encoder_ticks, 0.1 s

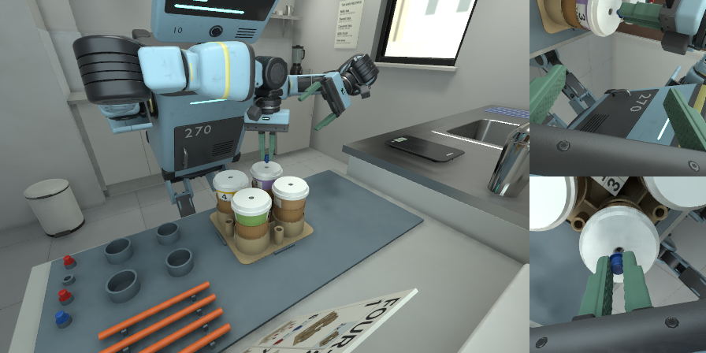R joints 136 9 -92 104 -74 86 -44, 398 32 188, 0 0 -100, -68 -73 0, 12. L joints 117 75 -73 119 -35 71 -157, 381 206 276, -16 -83 -54, -23 -50 84, 97. Torso joints 378. Base. Camera 883 -322 446, -71 51 -48, 58 82 1
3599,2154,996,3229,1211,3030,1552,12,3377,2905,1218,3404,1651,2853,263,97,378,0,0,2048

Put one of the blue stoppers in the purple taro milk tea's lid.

3594,2152,989,3237,1201,3024,1561,7,3377,2905,1218,3404,1651,2852,263,97,378,0,0,2048
